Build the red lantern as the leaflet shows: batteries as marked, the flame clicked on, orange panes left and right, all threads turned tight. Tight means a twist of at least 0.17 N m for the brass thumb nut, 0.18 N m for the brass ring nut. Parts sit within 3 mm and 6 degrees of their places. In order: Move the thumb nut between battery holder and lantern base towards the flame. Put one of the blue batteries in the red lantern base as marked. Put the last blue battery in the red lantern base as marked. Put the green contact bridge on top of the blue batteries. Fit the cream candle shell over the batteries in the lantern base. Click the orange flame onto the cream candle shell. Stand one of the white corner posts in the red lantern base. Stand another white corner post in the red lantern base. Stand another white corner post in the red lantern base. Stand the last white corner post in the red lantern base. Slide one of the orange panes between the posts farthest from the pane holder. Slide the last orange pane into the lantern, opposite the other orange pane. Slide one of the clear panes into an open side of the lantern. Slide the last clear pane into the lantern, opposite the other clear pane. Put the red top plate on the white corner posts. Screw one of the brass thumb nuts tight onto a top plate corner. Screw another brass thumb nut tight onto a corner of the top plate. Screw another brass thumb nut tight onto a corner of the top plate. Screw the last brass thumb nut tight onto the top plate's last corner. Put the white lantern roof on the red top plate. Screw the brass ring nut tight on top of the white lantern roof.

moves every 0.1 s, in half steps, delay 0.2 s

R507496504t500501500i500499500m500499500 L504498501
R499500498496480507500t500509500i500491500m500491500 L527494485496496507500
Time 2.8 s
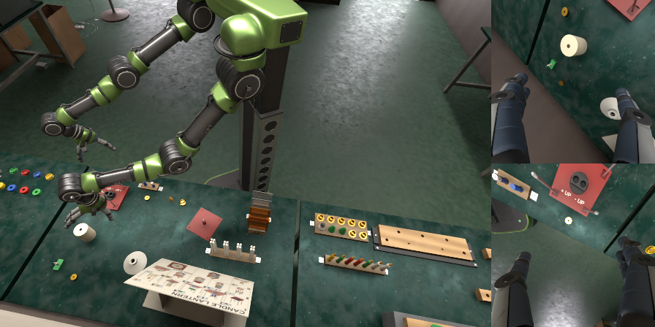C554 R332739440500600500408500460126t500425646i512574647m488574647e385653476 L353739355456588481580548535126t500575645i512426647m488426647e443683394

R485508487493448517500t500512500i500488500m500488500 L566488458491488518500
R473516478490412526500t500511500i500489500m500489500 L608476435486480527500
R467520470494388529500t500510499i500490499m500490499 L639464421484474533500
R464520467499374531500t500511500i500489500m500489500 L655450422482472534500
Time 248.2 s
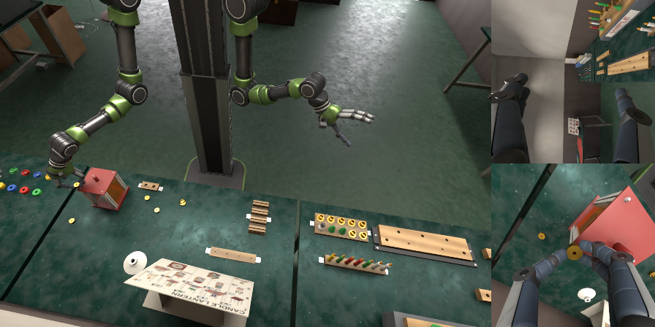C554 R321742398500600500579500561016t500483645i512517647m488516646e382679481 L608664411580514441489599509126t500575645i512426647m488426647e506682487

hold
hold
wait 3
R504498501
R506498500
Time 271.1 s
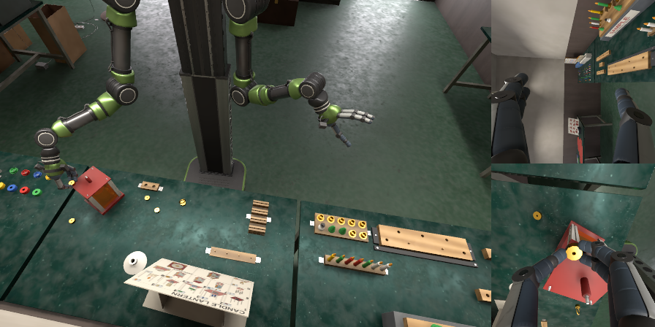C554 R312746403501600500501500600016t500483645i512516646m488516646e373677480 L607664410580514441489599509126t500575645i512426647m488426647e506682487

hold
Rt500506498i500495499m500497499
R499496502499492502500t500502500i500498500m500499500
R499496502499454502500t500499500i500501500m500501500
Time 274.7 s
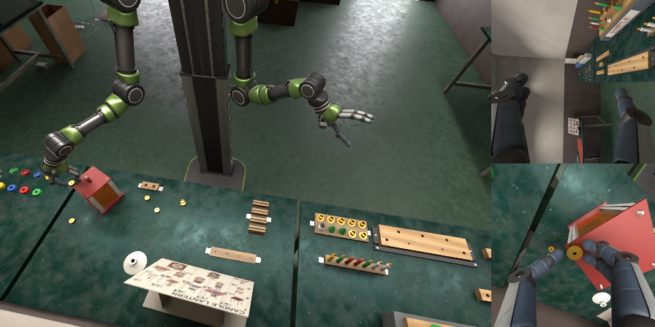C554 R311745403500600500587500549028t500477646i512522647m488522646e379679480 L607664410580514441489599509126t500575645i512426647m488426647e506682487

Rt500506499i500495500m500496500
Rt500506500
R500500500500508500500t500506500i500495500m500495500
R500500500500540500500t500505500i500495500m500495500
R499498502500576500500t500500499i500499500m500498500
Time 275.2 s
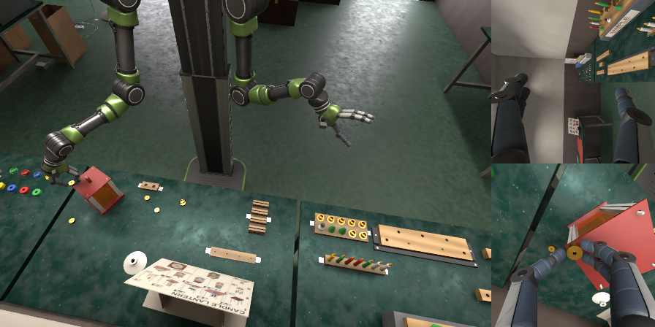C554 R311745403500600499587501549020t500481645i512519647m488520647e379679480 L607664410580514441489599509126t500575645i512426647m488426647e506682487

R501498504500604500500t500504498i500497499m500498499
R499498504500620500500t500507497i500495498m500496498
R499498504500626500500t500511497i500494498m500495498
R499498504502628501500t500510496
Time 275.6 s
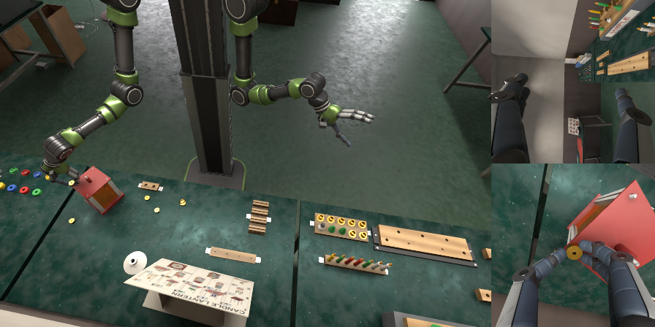C554 R312745403500600499596500527018t500482646i512517647m488518647e378678477 L607664411580514441489599509126t500575645i512426647m488426647e506682487

R501496504502628501500i500494498
R501496504502628501500t500509497
R501496502502628501500m500495498
R503496503502628501500
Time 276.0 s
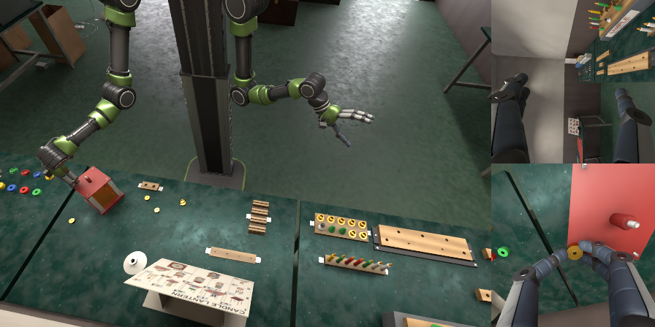C554 R311745404500600499588499453016t500484645i512517647m488517646e373673467 L607664410580514441489599509126t500575645i512426647m488426647e506682487

R503496503502628499500
R503496503501628498500
R503496503501628498500
R503496503501628498500
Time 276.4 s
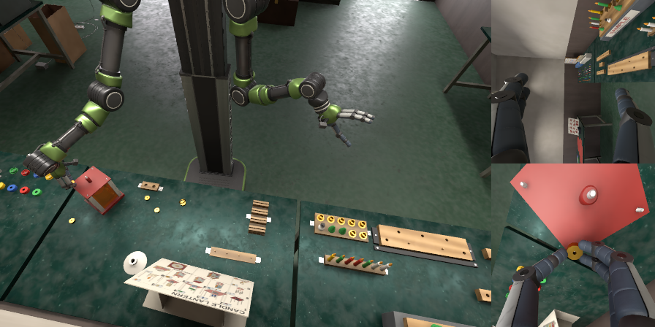C554 R312745404499600499546499411016t500484645i512516647m488516646e366666457 L607664410580514441489599509126t500575645i512426647m488426647e506682487

R504496501501628498500
R502496501499628496500
R502496501499628496500
R502496501499628498500
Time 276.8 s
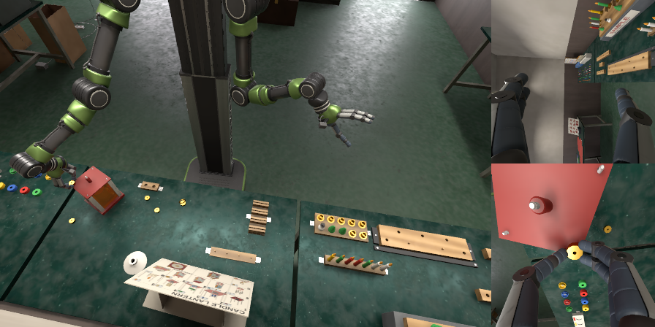C554 R312745404498600499470499405016t500484645i512516647m488516646e357659451 L607664410580514441489599509126t500575645i512426647m488426647e506682487

R502496499499630498500
R502496499499630498500
R501496498497630497500
R501496498497628497500
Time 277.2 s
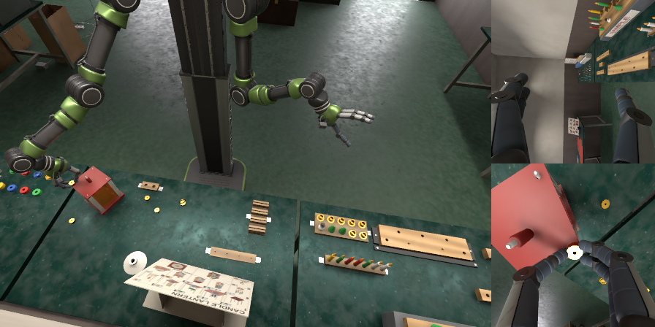C554 R312745404498600500416499446016t500484645i512516647m488516646e353658454 L607664410580514441489599509126t500575645i512426647m488426647e506682487

R501496498496628499500
R501496498496628499500
R501496498496630499500
R498496499496630499500
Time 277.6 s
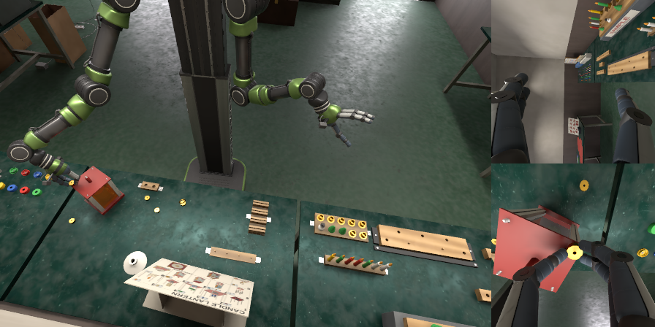C554 R313745403499600501400499504016t500483645i512516647m488516646e355664462 L607664410580514441489599509126t500575645i512426647m488426647e506682487

R498496499496630499500
R498496499496628501500
R498496499496628501500
R498498501496622501500
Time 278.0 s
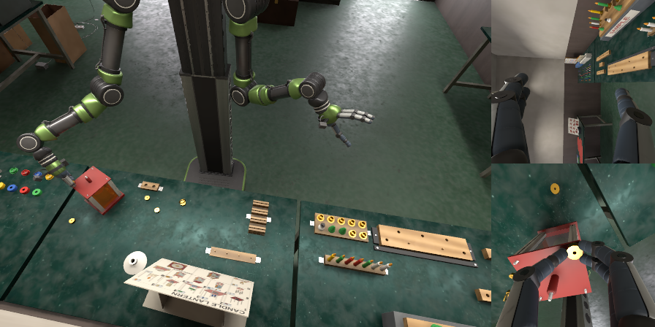C554 R313745403500600502426499567016t500483645i512516647m488516646e363672472 L607664410580514441489599509126t500575645i512426647m488426647e506682487

R498496501496590501500
R499496502495554503500
hold
hold
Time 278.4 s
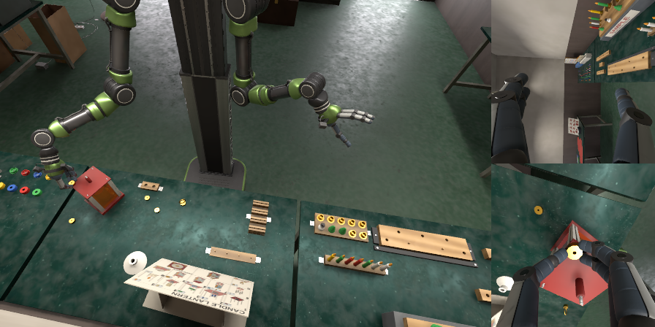C554 R312745403501600501489499599016t500483645i512516647m488516646e372677478 L607664410580514441489599509126t500575645i512426647m488426647e506682487

hold
hold
R499498502500498500500t500507497i500495498m500497499
R499498504500492500500t500502499i500498499m500499500
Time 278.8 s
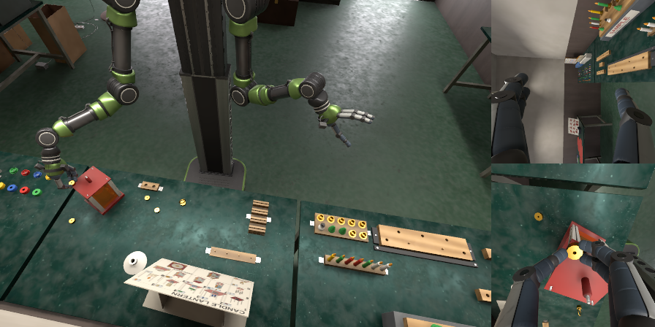C554 R312745403500600500500500600016t500483645i512516647m488516646e374678480 L607664410580514441489599509126t500575645i512426647m488426647e506682487

R499496504500454500500t500499500i500501500m500501500
R501494504500412500500t500498500i500502500m500502500
R501494502500378500500t500497500i500504500m500504500
R501496502500362500500t500496500i500505500m500505500
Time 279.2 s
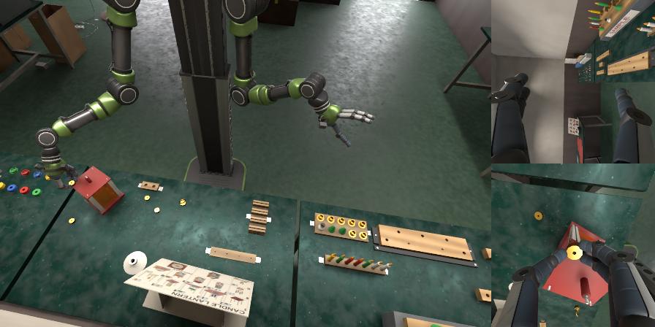C554 R312745403500600500494500600017t500482646i512517647m488517646e373677479 L607664410580514441489599509126t500575645i512426647m488426647e506682487

R501496502500356500500t500495500m500503500
R502496501499354498500m500502500
R502496501501354498500t500498500
R502496501501354498500
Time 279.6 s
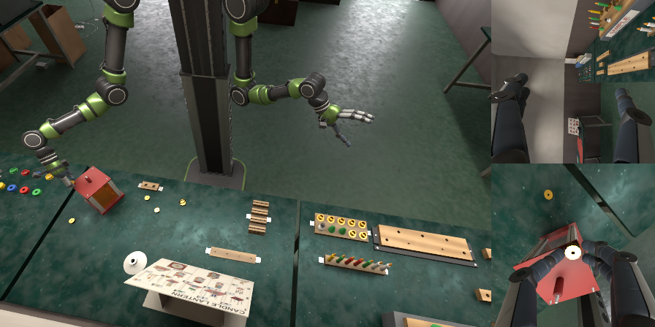C554 R312745403498600500431499573026t500478646i512521647m488521646e364672472 L607664410580514441489599509126t500575645i512426647m488426647e506682487

R503494503501352498500t500501500
R503494503502352499500
R503494503502352499500
R503496505504354499500m500501501
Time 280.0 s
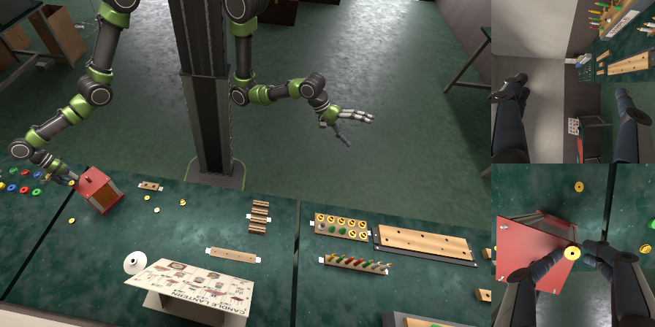C554 R312745403498600499400498501029t500476646i512522647m488522646e355664461 L607664410580514441489599509126t500575645i512426647m488426647e506682487

R503496505504354499500
R503496503504352501500
R501496502502352501500
R499496502502352501500
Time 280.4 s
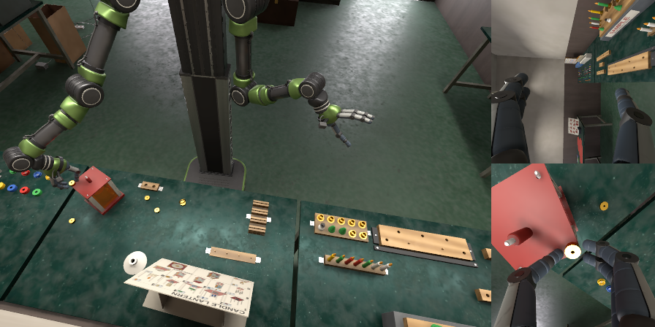C554 R312745403499600499423498437029t500477646i512522647m488522646e353657452 L607664410580514441489599509126t500575645i512426647m488426647e506682487

R499498502501352502500
R499498502501352502500
R499498504501352504500
R499496504501352504500
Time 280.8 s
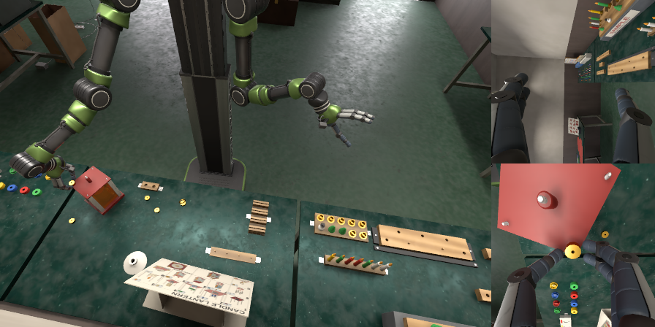C554 R312745403501600498502498400029t500477646i512522647m488523647e360661453 L607664410580514441489599509126t500575645i512426647m488426647e506682487

R499498504501352504500
R499498502501352504500
R500500500501352504500
R500500500499352504500
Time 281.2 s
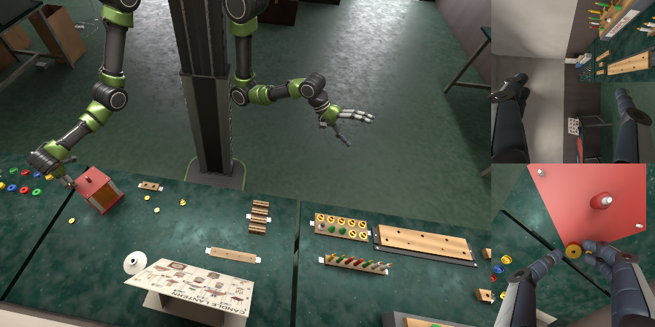C554 R312745403502600499573498432029t500477646i512522647m488523647e370671462 L607664410580514441489599509126t500575645i512426647m488426647e506682487

R500500500497352503500
R498498499497360503500
R496496499495396505500
hold
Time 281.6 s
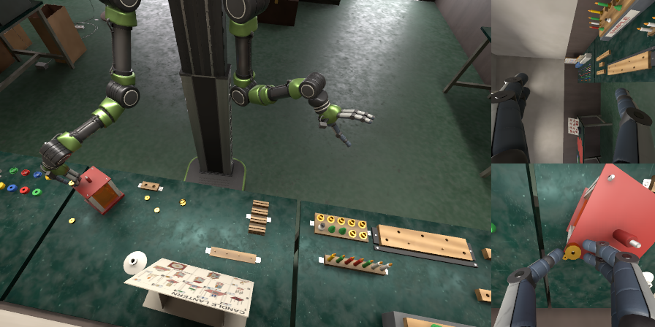C554 R312745403502600501600498505029t500477646i512522647m488523647e377677474 L607664410580514441489599509126t500575645i512426647m488426647e506682487

hold
hold
hold
hold
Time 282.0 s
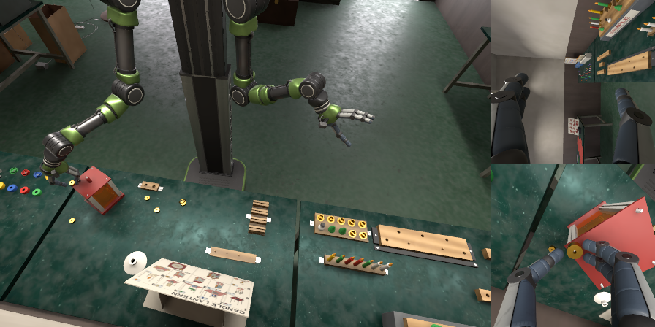C554 R311745403500600500588500548029t500477646i512522647m488523647e379678479 L607664411580514441489599509126t500575645i512426647m488426647e506682487

R501500502500500500500t500505500i500496500m500495500
Rt500506500i500495500m500494500
Ri500495500m500494500
R499500502500508500500t500506500i500495500m500494500
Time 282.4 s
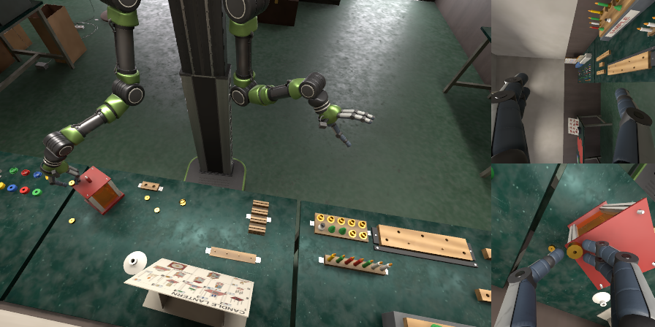C554 R312745403500600500587500549025t500479646i512521647m488521647e379679480 L607664410580514441489599509126t500575645i512426647m488426647e506682487

R499498502500538500500t500501500i500495500m500494500
R499498504500576500500t500502499i500499499m500498499
R499498504500604500500t500505498i500497499m500496498
R499498504500620500500t500510496i500495498m500495497
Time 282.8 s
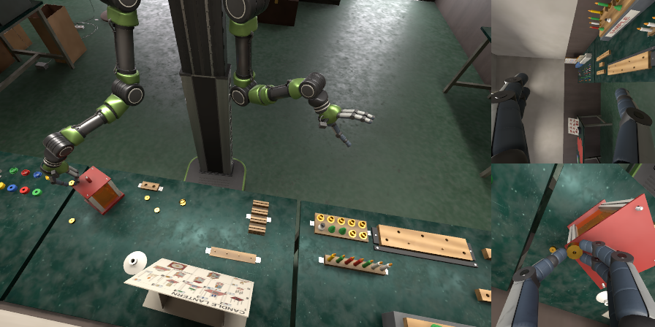C554 R312745403500600500592500540018t500482646i512517647m488516648e379678479 L607664411580514441489599509126t500575645i512426647m488426647e506682487

R499498504500624500500
R499498504499628502500t500508497i500497499
R501496504501628502500i500496498
R501496504502628501500t500508497i500495498m500493498
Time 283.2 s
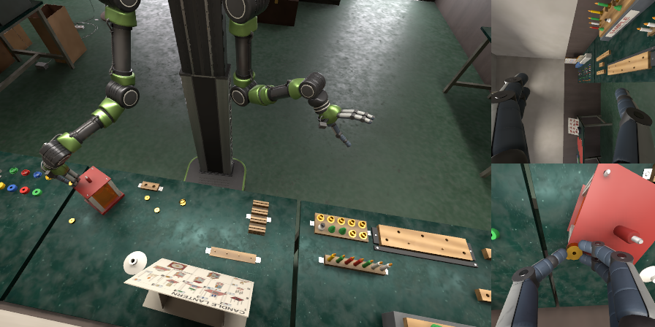C554 R311745403501600499598499478016t500483645i512516646m488516647e376676472 L607664410580514441489599509126t500575645i512426647m488426647e506682487

R501496502502628501500t500509497
R501496502502628499500
R501496502502628499500
R501496502501628498500
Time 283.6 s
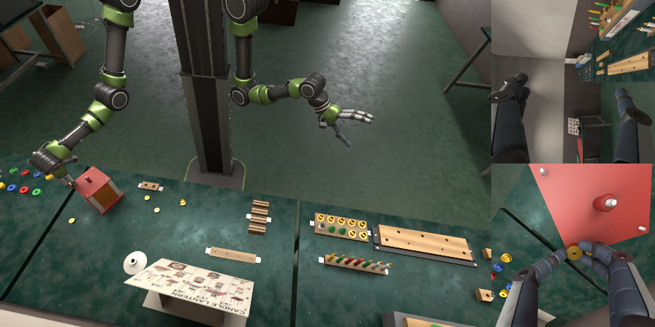C554 R312745404500600499561499420016t500483645i512516646m488516647e370670462 L607664410580514441489599509126t500575645i512426647m488426647e506682487

R503496503501628498500
R503496503501628498500
R503496503501628498500
R501496502501628498500
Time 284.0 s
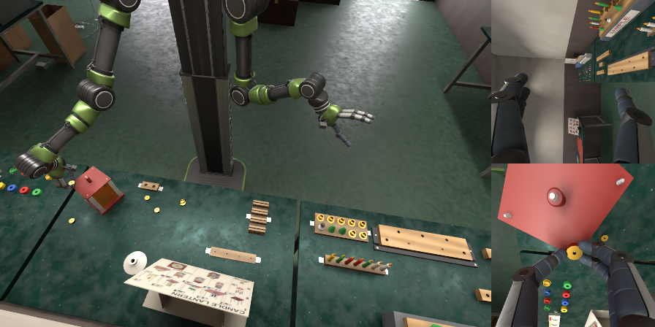C554 R312745404499600499504499400016t500483645i512516646m488516647e361662453 L607664410580514441489599509126t500575645i512426647m488426647e506682487

R502496501499628498500
R502496501499628498500
R502496501499628498500
R502496501499628498500
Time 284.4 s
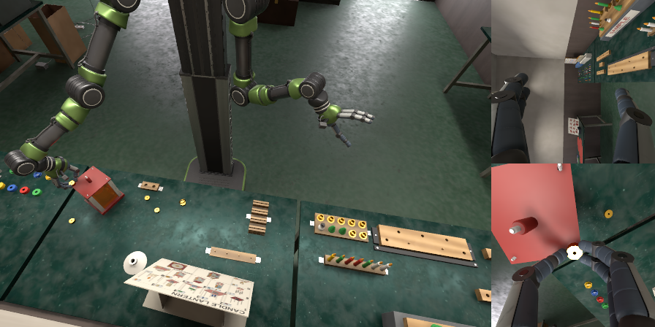C554 R312745404499600500439499420016t500483645i512516646m488516647e354657451 L607664410580514441489599509126t500575645i512426647m488426647e506682487

R502496501499628498500
R502496501496630499500
R500496500496630499500
R500496500496630499500
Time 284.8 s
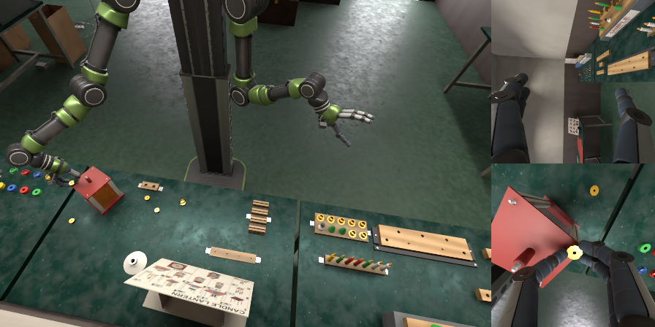C554 R313745403499600501401499486016t500483645i512517646m488516647e353660457 L607664410580514441489599509126t500575645i512426647m488426647e506682487

R500496500496630499500
R500496500496628499500
R500496500496628501500
R500496500496630501500
